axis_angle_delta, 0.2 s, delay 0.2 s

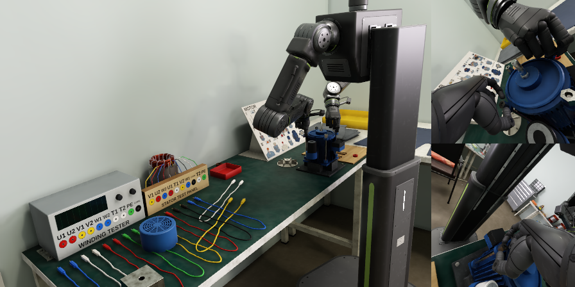R 219 -105 167, -6 7 -100, -70 71 10, 9, tips 15 24 91, 15 55 92, 5 37 59, -8 34 51, -19 33 47. L 292 9 167, 6 -8 -100, -71 70 -10, 10, tips 16 -24 90, 18 -56 92, 5 -37 55, -8 -35 49, -19 -34 45. Base. Camera -779 1151 627, 81 -50 -29, -55 -83 -8

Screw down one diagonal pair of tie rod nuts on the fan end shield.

right position: -0.1 0.1 0.1; rotation: 0.01 0.03 1.00 29.9; gripper: 0.9; thumb: 0.0 0.0 0.0; index: 0.0 -0.1 0.0; middle: 0.0 0.0 0.3; ring: 0.0 0.0 0.4; little: 0.1 0.0 0.2
left position: 0.0 0.4 0.1; rotation: 0.01 -0.02 1.00 30.3; gripper: 0.9; thumb: 0.0 0.0 0.0; index: -0.3 0.1 -0.1; middle: 0.0 0.1 0.7; ring: 0.0 0.1 0.5; little: 0.1 0.2 0.3
base: 0.0 0.0 0.0
